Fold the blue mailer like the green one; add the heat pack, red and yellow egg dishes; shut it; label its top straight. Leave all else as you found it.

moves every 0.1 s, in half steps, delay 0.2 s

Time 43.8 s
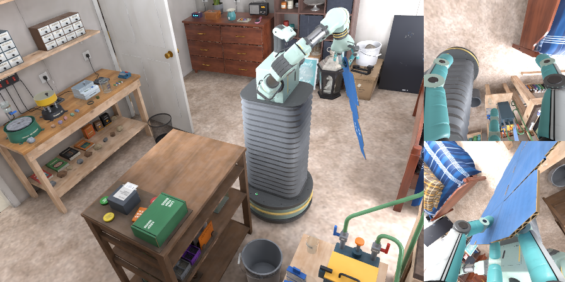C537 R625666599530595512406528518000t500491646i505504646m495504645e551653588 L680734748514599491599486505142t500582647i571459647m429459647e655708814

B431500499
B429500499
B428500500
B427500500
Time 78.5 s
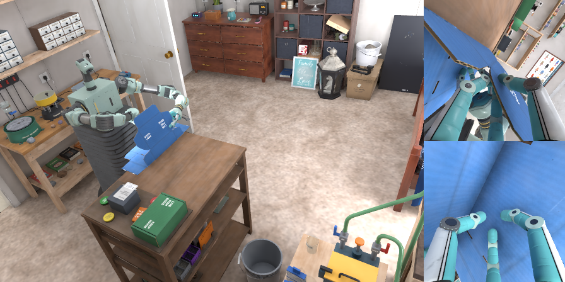C537 R368796660557574465438567540031t500475647i522508646m479508646e315723620 L389779675465522409576450459001t500515645i503501644m494502645e378776790

R478488509501506496500i505515503m495513503e507480515 L497516497
R467480515507512494500i505514502m496512502e507466522 L494516500
R451482512521536491500e507458526 L493516502
R438486505535560485500i502506501m500502500e503460520 L495516502504498501500
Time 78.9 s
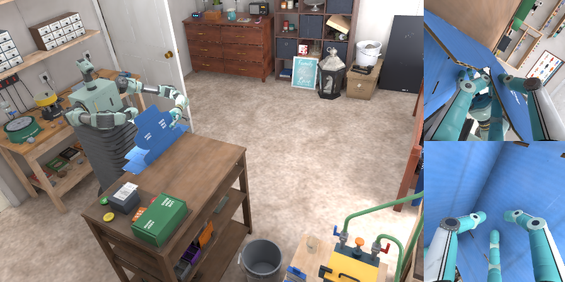C537 R366794661558573463441569543040t500475647i524517648m476518649e316719622 L389779675465522409576450459001t500515645i503501644m494502645e377776791

R432490500543578482500i500504500m503493498e503464520 L492518504500498494500
R430494500544584478500i498502500m504491498e503490510 L489522507496500488500
R429494502542586477500i497500499e503512499 L486524508494500483500
R430494500539586476500i498493499 L486524508494500481500
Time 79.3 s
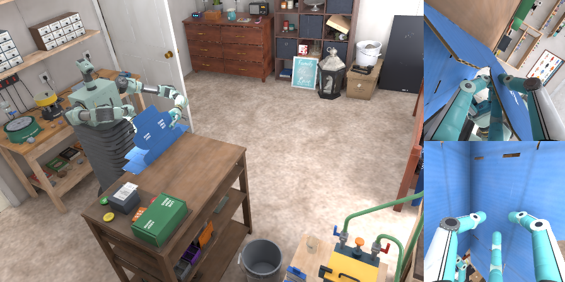C537 R353792662549577458476558578041t500475647i524523649m477516648e317713626 L387780676466521408574446460001t500515645i503501644m494502645e376777792

R430496498534578478500i498490498 L486526508494500481500
R431502496527568480500 L487526506492502480500
R433512492516544487500i499495499 L489526507492502480500
R435520491507524494500 L485518505492502480500
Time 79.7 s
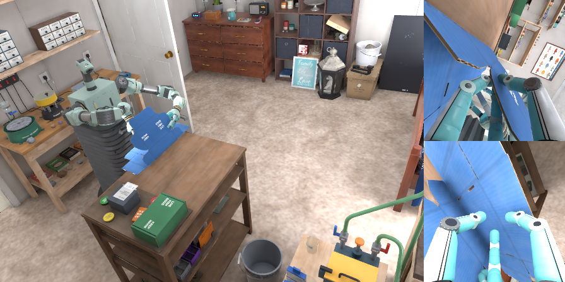C537 R342792662538580454522541589035t500475647i522516647m479513647e317717625 L385782678468520408567436463000t500515645i503501644m494502645e374779795

R451516493 L485516507494500481500
R474508497 L485516507494500483500
L487512506494500487500
L492510504496500492500
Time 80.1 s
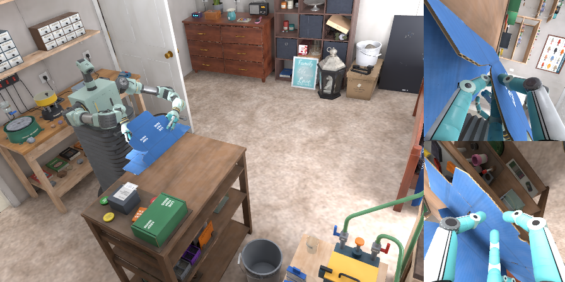C537 R331795661534581452537535586034t500475647i522513647m479513647e318722624 L383785679469519407557426466000t500515645i504501644m494501645e372782797

hold
hold
L496504500
hold
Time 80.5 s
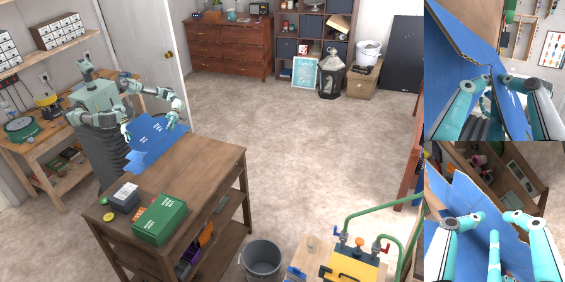C537 R331795660534581452537535586034t500475647i521512647m479513647e318722624 L383786679470518406553422468000t500515645i504501644m494501645e370783798

L496504500
hold
hold
hold
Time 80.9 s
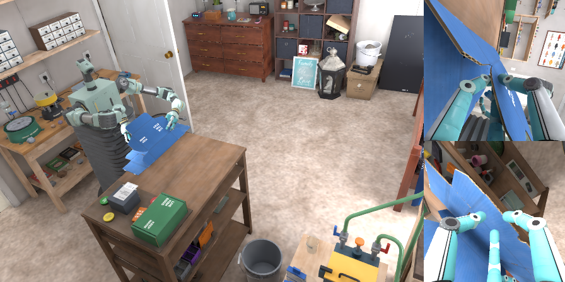C537 R331795661534581452537535586034t500475647i521512647m479513647e318722624 L382786680470518406553422468000t500515645i504501644m494501645e370783798

hold
hold
hold
hold
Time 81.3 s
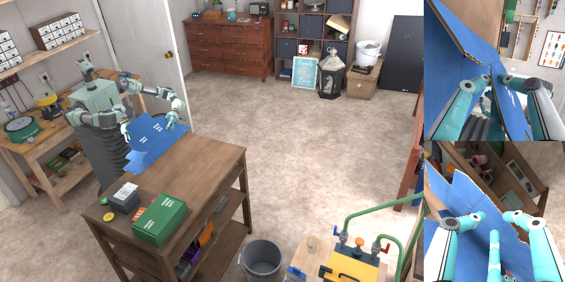C537 R331795661534581452537535586034t500475647i521512647m479513647e318722624 L382786680470518406553422468000t500515645i504501644m494501645e370783798

hold
hold
hold
R496498499
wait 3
Rt500493500i506503500m494503500 L504492495509500512500t500489494i486506490m517507489
Rt500487500i511506500m489506500 L515480488514498524500t500499499i498501499m502501499
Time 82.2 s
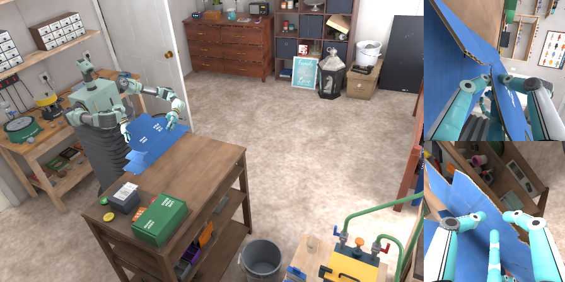C537 R331795660534581452537535586034t500475647i521512647m479513647e318722624 L382786680470518406553422468000t500515645i504501644m494501645e370783798

L526470482520496537500t500501500i501500500m499499500
Ri507504500 L532466478524496545500t500502500i502499500m498499500
L535466474526496550500t500503500i502499500m497498500
L535468474526494550500t500507500i508494500m492494500
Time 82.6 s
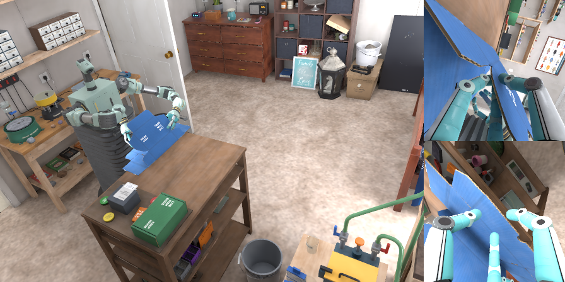C537 R331795660534581452537535586056t500463647i531518647m469518647e318722624 L386783678468521408566435462004t500517646i506500645m493501646e375778794

L535474474526494550500t500518500i518488501m483487500
L536478473527492548500t500525500i521486502m481485501
L538482471527492548500t500518500i516488501m485488501
L540488472527490548500t500506501i509493501
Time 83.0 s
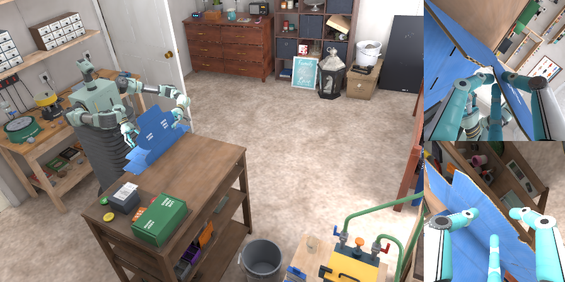C537 R331795660534581452537535586059t500462647i533519647m468519647e318722624 L392778673464525410582463457020t500525646i513495645m486496646e380773788

L535492474525490543500t500498501
L531496479522492538500t500496500
L531496497517494530500t500496500i501499500
L534496519513494522500t500495500
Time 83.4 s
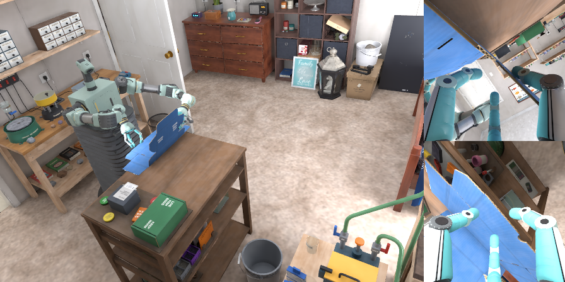C537 R331795660534581452537535586059t500462647i533519647m468519647e318722624 L401776668460528413591501459055t500540647i528484647m471484647e385767776

L540494549t500495500
L543492573505498504500
L535490579511498504500
L518486573521496506500
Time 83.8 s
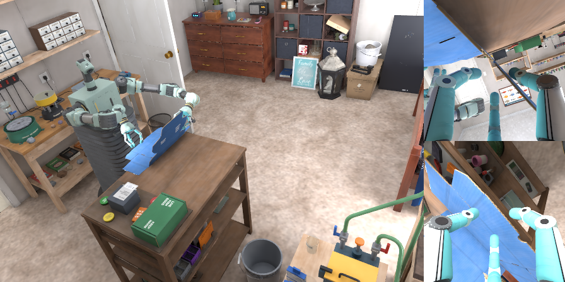C537 R331795660534581452537535586059t500462647i533519647m468519647e318722624 L408776673459530414591516462052t500535647i529483647m471484647e385764778

L487482553538494507500
L462476539554490509500
R497498501 L445474529564486511500
R499502502 L440474525567482510500
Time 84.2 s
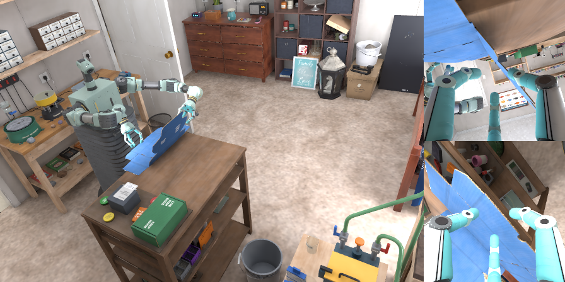C537 R331795660534581452537535586059t500462647i533519647m468519647e318722624 L411775685460539417591524467052t500534646i529483647m471484647e386758784

R504506501 L439480516566478507500
R508510503 L440486506565476503500
R508510503 L443496486565474496500
R508510503 L447508465563474491500
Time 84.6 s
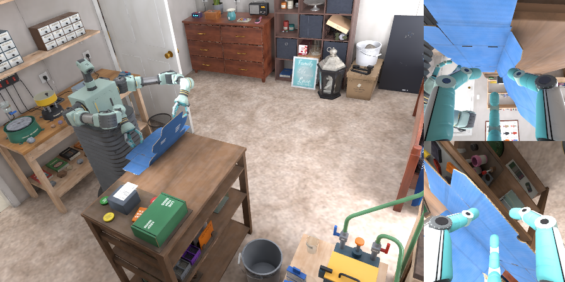C537 R332796661534581452537535586059t500462647i533519647m468519647e318723625 L400771691466571439592540495052t500534646i529483647m471484647e388741787

R508508501 L449520443559474485500
R506508502 L450532426556474480500
L455538415554476475500
L457542414552476474500
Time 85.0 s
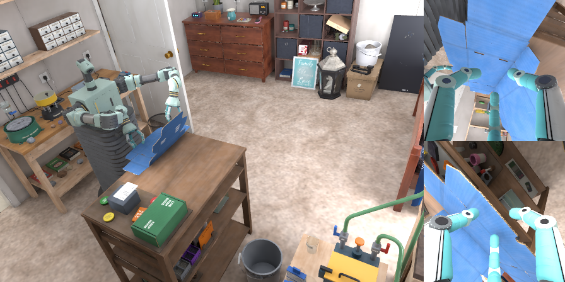C537 R334798661534581452537535586059t500462647i533519647m468519647e319725625 L391775684480592467592529525052t500534646i529483647m471484647e390729768

R498498499 L462548424541480477500
L468554441528486483500
L479554465514492490500
L487546483
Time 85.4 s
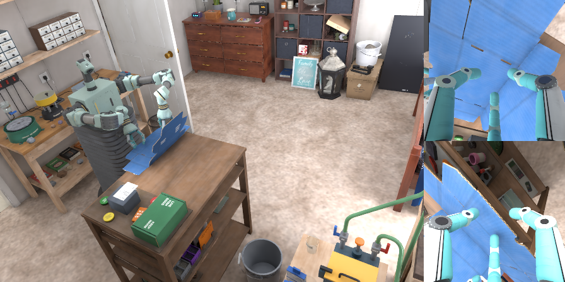C537 R334799661534581452537535586059t500462647i533519647m468519647e319725625 L384784670497600496590504544052t500534646i529483647m471484647e386724741

L494528493
hold
L496500499
hold
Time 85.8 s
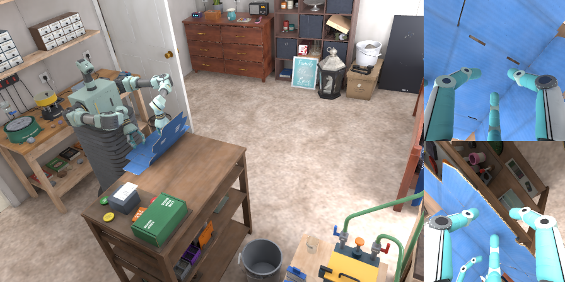C537 R334799661534581452537535586059t500462647i533519647m468519647e319725625 L382792666500600500589500546052t500534646i529483647m471484647e386728736

hold
hold
Lt500504500i504498500m496497500
Lt500513500i511494500m489493500
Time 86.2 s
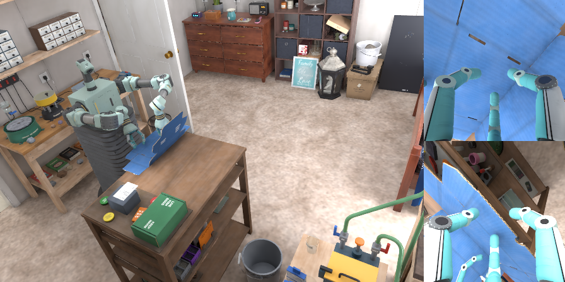C537 R334799661534581452537535586059t500462647i533519647m468519647e319725625 L382792666500600500589500546052t500534646i529483647m471484647e386728736

Lt500520500i518490500m482489500
Lt500525500i522487500m478487500
Lt500527500i524486500m476486500
Lt500527500i522487500m478487500
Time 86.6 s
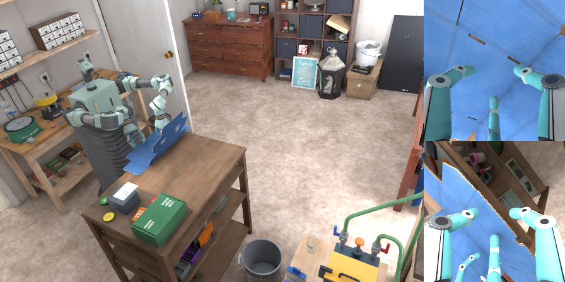C537 R334799661534581452537535586059t500462647i533519647m468519647e319725625 L382792666500600500589500546081t500549647i541476647m459476647e386728736

Lt500518500i519489499m481489499
Lt500510500
hold
Lt500503500
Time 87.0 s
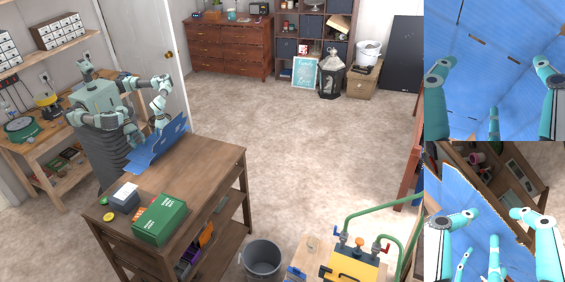C537 R334799661534581452537535586059t500462647i533519647m468519647e319725625 L382792666500600500589500546142t500579647i568461647m432460647e386728736

Lt500501499
hold
hold
hold
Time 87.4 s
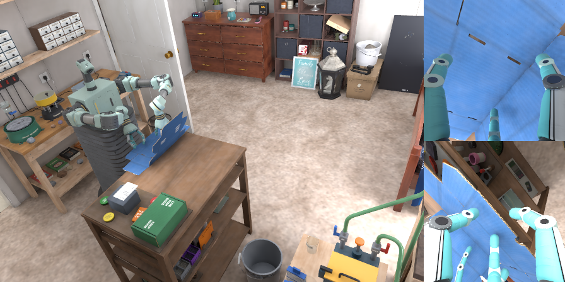C537 R334799661534581452537535586059t500462647i533519647m468519647e319725625 L382792666500600500589500546142t500582646i571459646m429459646e386728736

R498498499 L497500501
R506498489 L495514502500498500500
R516498478 L492530504
R520496473501498498500 L492536504500498500500
R518496475 L495530502
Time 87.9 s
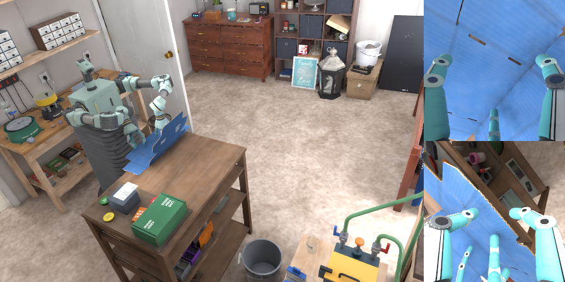C537 R335799660534581452537535586059t500462647i533519647m468519647e318725623 L382795666500600500588500547142t500582646i571459646m429459646e386730736

R510490484500496500500 L497520503
R504482495500494500500 L497512501
R500472500503492499500 L497512503t500500501i499500501
R500468500503490499500 Lt500499501
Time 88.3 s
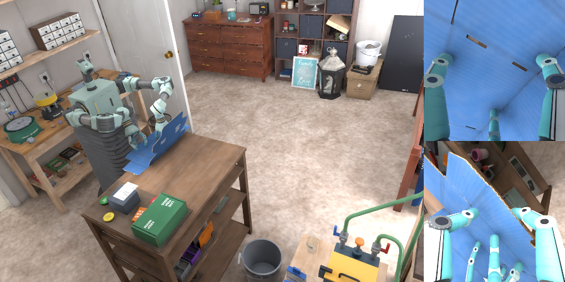C537 R338798656535581453535535587059t500462647i533519647m468519647e315724620 L381798666500600500588500547142t500582646i572459646m428459646e386732737

R503464499504488500500 Li498500501m501501500
R505464498504488500500 Lt500499501
R510464495509484503500i498498499
R515466493514480509500 Lm501501501
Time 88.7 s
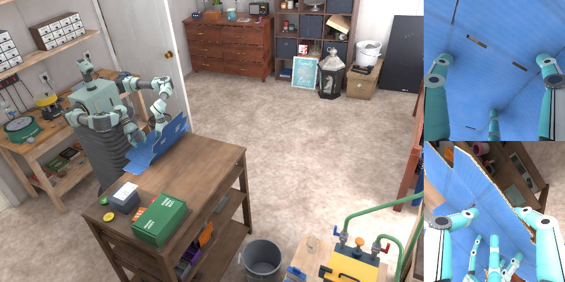C537 R339792656539582458529533590062t500462647i535521647m468519647e311720616 L381798666500600500588500547142t500583646i572459646m428459646e386732736

R521468491518478515500i495496499
R523472489519478518500i493495498 Lt500499500m502501501
R526476486520482520500i492494498 Lt500498500m502500501
R529480485520486522500i490494498 Lm503500501
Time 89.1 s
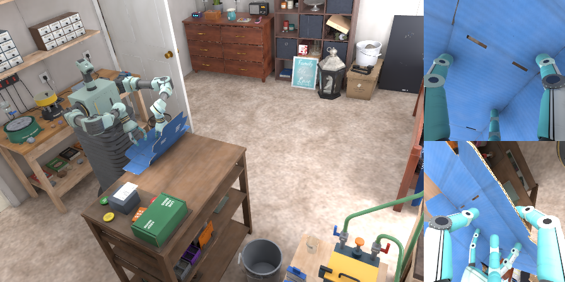C537 R342787655537588471514525596063t500462647i538522648m468519647e302720606 L381798666500600500588500547142t500583647i571459647m428459646e386732736

R532484484520492527500
R532488482521496529500i489494497 Li500501500
R533492480521500531500i488493497 Lt500498501
R533496480519500528500i487493497 Lm503500502
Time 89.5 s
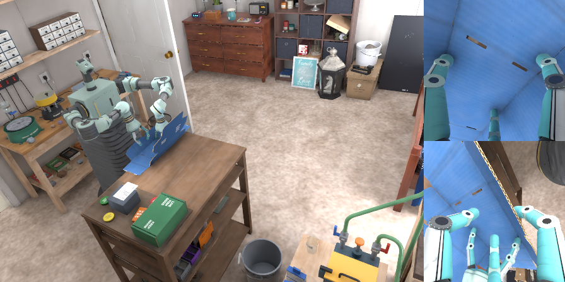C537 R347785652523596486504514599062t500462647i537521647m468519647e297722601 L381798666500600500588500548142t500583646i570459647m428459646e386732736

R532502484515500523500
R526508488511500517500i488494497
R515514493 Li501501500m504500501
R508518496500502504500i489496497 Lt500498501
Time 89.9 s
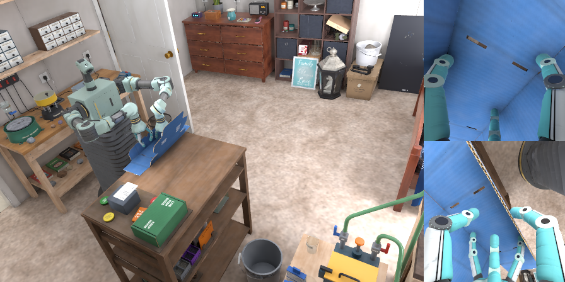C537 R352785649508600497503503600060t500462647i534518646m468519647e298723602 L381798666500600500588500548142t500582646i570459647m428459647e386732736

R503516499 Li502500500
Lm504500501
Ri491497499 Lt500497501i503500499
Ri492498500
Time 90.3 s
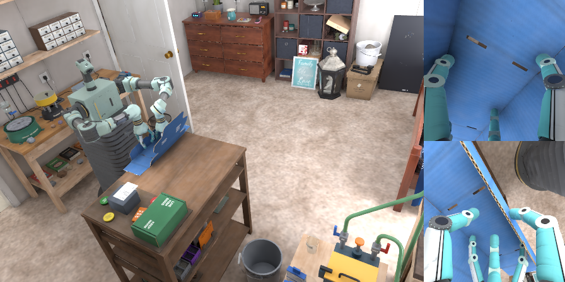C537 R353787649505600498503502600058t500462647i531517645m468519647e299725602 L381798666499600500588500548142t500582647i569459647m429459647e386732736

Li504500499
R503504499498500499500t500492500i500502501m493504500 Li504500499
R501504496t500484500i510508502m486508500
R501504496499500502500t500477499i520514501m479512499 Li505500498
R500504494t500476499i529518499m476514499
R500504494500500504500t500474500i533519496m476514500
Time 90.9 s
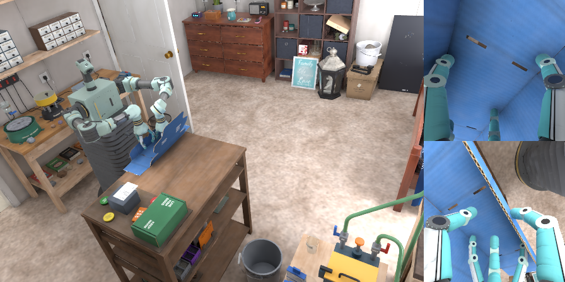C537 R353787648505600498502502600071t500455647i536521647m462522647e299725602 L381798666499600500588500548142t500582646i570459647m429459647e386732736

R500502494500498504500t500479500i531517493m483510500
R500502494t500489500i522512492m488507499 Li504500499
R500500494501498503500t500495500i511505495m495503499
R500500494503500503500t500496499i495496503 L496512505500502500500m504501501
